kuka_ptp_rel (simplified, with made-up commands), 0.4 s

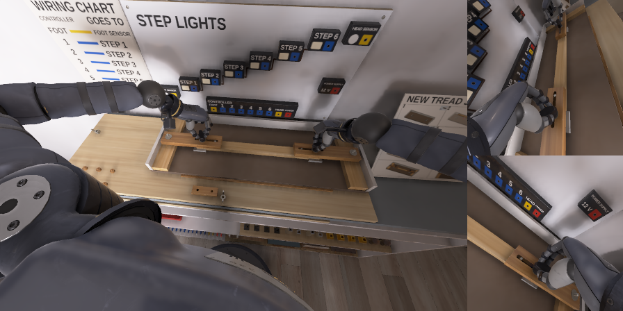R joints 89 34 -106 99 55 -50 59, 587 -76 980, 0 0 -100, 92 38 0, 13, tips 15 32 124, 23 59 125, 6 60 125, -10 42 56, -22 42 51. L joints 89 86 -107 118 87 -37 -10, 444 327 980, 0 0 -100, -77 64 0, 13, tips 16 -32 124, 24 -59 126, 6 -61 125, -10 -43 56, -22 -42 51. Torso joints 769. Base. Head 26 56. Camera 114 32 1469, 50 25 -83, 44 -90 0

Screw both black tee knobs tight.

R: PTP_REL {A1 -2.84, A2 -6.94, A3 2.96, A4 -1.11, A5 -6.86, A6 -22.59, A7 30.35}
R: GRIP(0.5)
L: PTP_REL {A1 -0.67, A2 -7.38, A3 1.53, A4 -13.67, A5 29.87, A6 -15.49, A7 -51.55}
L: GRIP(0.4)
SET_torso({t1 3.1})
